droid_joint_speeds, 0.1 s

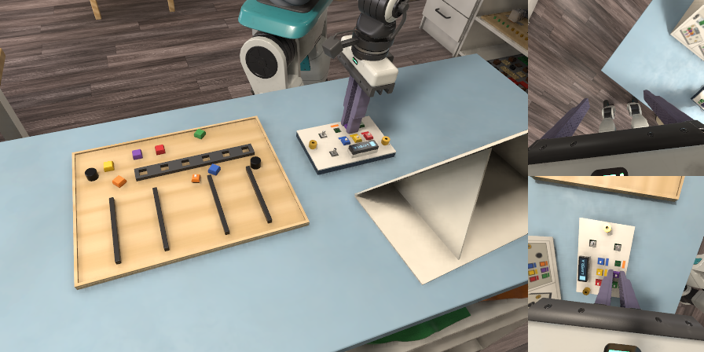R joints 107 -9 133 127 101 48 22, 273 -413 31, 0 -1 -100, -68 73 -1, 14. L joints 99 12 -87 88 98 -95 77, 440 1 234, 0 0 -100, 0 -100 0, 128. Torso joints 390. Base. Camera 342 -1037 552, -25 60 -76, 91 41 3

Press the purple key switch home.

[0.20, -0.12, -0.11, 0.17, -0.18, 0.06, 0.07, 0.94, 0.00, 0.06, 0.01, 0.08, 0.00, 0.01, 0.03, 0.00, 0.001, 0.000, 0.000, 0.00]
